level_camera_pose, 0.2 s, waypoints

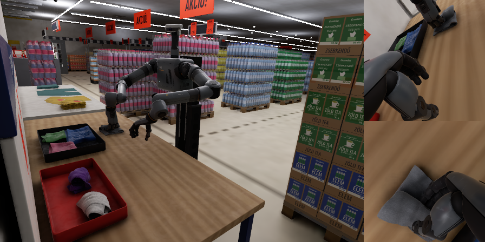R -481 480 1434, -45 66 61, 40 76 -52, 35, tips 17 21 124, 26 72 125, 6 73 125, -15 73 121. L -212 442 1126, -12 99 6, 91 13 -39, 52, tips 17 -13 124, 27 -81 125, 6 -81 125, -16 -81 121. Base. Camera 537, 1 29 96, 100 -4 0
R380620608455566561540576448035t500500500i500500500m500500500r500500500 L447611531488599506591513461052t500500500i500500500m500500500r500500500 B500500500

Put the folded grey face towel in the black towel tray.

R380619609456567560541574447044t500493500i501507500m500507500r499507500 Lt500499500m500501500
